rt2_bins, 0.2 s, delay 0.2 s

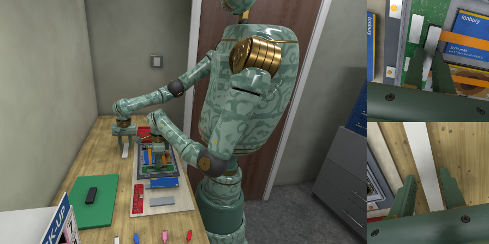R 504 -48 28, 0 0 -100, 97 23 0, 34. L 319 87 38, 0 0 -100, 23 -97 0, 13. Base. Camera 215 784 549, 1 -92 -40, -100 -3 6

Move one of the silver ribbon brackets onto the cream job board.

0 128 128 128 128 128 128 177 128 128 128 128 128 128 236 128 128 128
